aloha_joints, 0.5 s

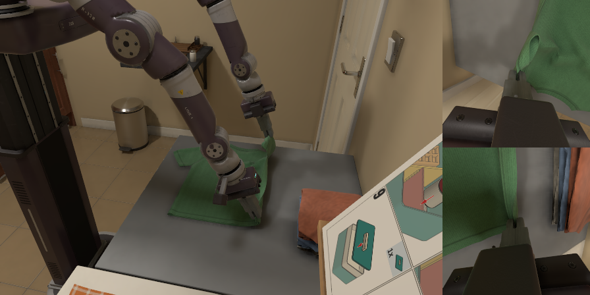R joints -3 102 19 32 -10 -1 -77, 593 -160 846, 46 3 -89, 89 -2 46, 4. L joints -7 85 19 49 -4 3 -79, 602 119 922, 40 -5 -92, -92 0 -40, 3. Torso joints 992. Base. Camera 618 -762 1424, -16 83 -54, 98 19 1
[-0.130, 1.486, 0.336, 0.861, -0.072, 0.045, -1.380, 0.04, -0.054, 1.787, 0.327, 0.552, -0.171, -0.009, -1.337, 0.04, 0.992, 0.000, 0.000, 0.000]

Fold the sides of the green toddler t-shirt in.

[-0.133, 1.477, 0.360, 0.844, -0.119, 0.046, -1.330, 0.01, -0.051, 1.770, 0.409, 0.458, -0.159, 0.011, -1.355, 0.00, 0.992, 0.000, 0.000, 0.000]
